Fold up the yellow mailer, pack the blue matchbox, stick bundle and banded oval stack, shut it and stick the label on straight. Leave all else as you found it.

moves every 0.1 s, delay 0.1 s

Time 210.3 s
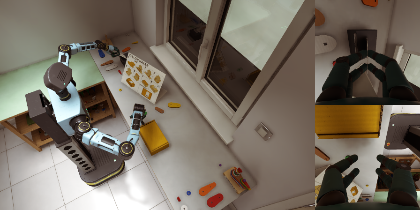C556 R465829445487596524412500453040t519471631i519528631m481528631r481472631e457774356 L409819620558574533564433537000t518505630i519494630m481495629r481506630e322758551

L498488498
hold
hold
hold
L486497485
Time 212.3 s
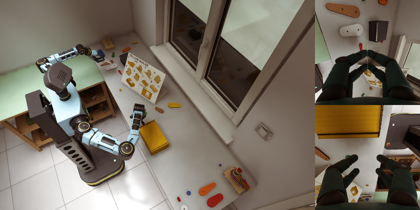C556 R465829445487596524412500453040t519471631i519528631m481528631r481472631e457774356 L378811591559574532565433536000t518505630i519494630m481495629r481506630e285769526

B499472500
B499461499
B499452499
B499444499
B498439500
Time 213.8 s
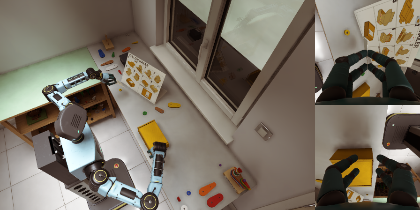C556 R500829375487596525411500454040t519471631i519528631m481528631r481472631e491774287 L414810522559574532565433535000t518505630i519494630m481495629r481506630e321769458

hold
hold
hold
hold
hold
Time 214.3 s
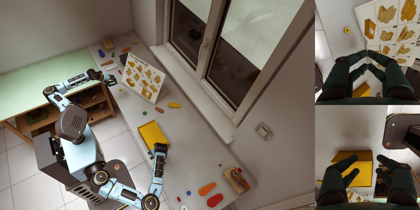C556 R501829374487596524411500454040t519471631i519528631m481528631r481472631e492774285 L415811521559574531565433535000t518505630i519494630m481495629r481506630e322769457

hold
hold
hold
R518496511493499496500 L517500485
R536492523487498492500 L535500470t500488494i500513494r500484491
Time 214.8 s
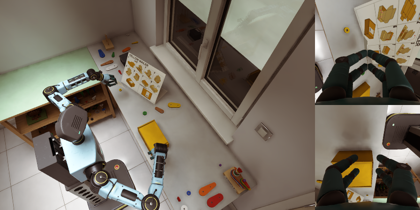C556 R501829374487596524411500454040t519471631i519528631m481528631r481472631e492774285 L415811521559574531565433535000t518505630i519494630m481495629r481506630e322769457

R550490533482497490500 L548501460e514492518
R549490534482497490500 L551501459e519493522
R533491523487498492500 L549501458e523494524
R515494510 L547500456e530491527
L545499453e535489528
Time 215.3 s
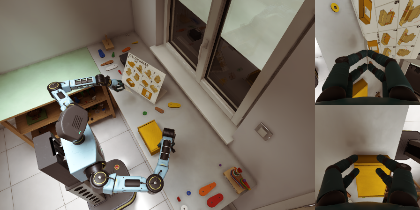C556 R519826385497600501413498450040t519471631i519528631m481528631r481472631e498771311 L434812506559575532566433535000t518504630i519493630m481495629r481506630e328766464

L544499451e539487528
L543500450
L540501449500499500500
L537501447
L535500446
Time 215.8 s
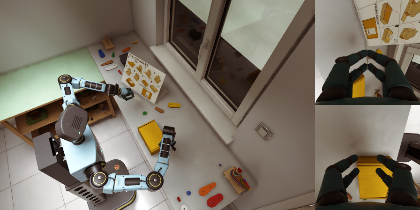C556 R520825386500600500413500450040t519471631i519528631m481528631r481472631e498770312 L454812485558575532566433535000t518504630i519493630m481495629r481506630e346760477

L533500443e563483515
L531500442e566484510
L530500442e571484503
L530500442e572487497
L531500442e573490490
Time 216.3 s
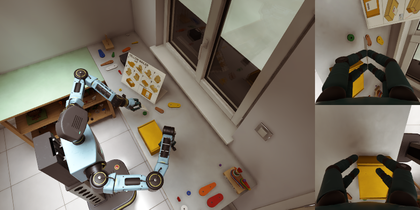C556 R520826386500600500413500450040t519471631i519528631m481528631r481472631e498770312 L469812460558574533565433536000t518504630i519493630m481495629r481506630e374753483

L531500442499499499500e572494483
L531500442e570497476
L530500442e566499470
L530500442
L530501442500500500500
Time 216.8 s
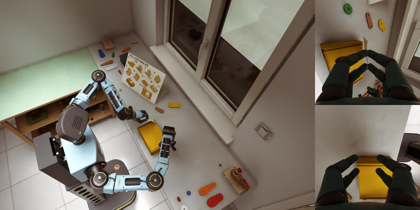C556 R520825386500600500413500450040t519471631i519528631m481528631r481472631e498770312 L483813434558574533564433537000t518504630i519493630m481495629r481506630e407750474

L530500442
L528500445
L519499462
L508500481
L501499496
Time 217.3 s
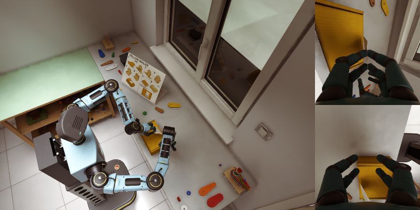C556 R520826385500600500413500450040t519471631i519528631m481528631r481472631e498770312 L496813410557575534565433537000t518504630i519493630m481495629r481506630e428753456

hold
hold
hold
hold
L499500501
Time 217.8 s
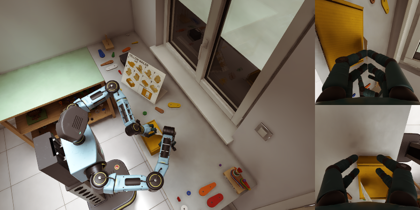C556 R520826385500600500413500450040t519471631i519528631m481528631r481472631e498770312 L496813409558574533565433537000t518504630i519493630m481495629r481506630e429753456

L498500502
hold
hold
hold
L499500500
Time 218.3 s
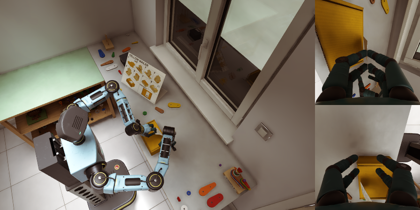C556 R520826385500600500413500450040t519471631i519528631m481528631r481472631e498770312 L496813409558574533565433537000t518504630i519493630m481495629r481506630e429753456

hold
L498503500500501500500
L496508500500503500500e498500503
L495514500500503500500
L496517499
L495519498
L494519497
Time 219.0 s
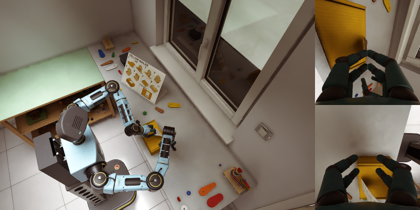C556 R520825385500600500413500450040t519471631i519528631m481528631r481472631e498770312 L495818409559574532566433535000t518504630i519493630m481495629r481506630e429754456

L491519496
L490518495
R499500503500500499500 L489518495
R498500507501500498500 L490518495
R498502520502501496500 L491516496
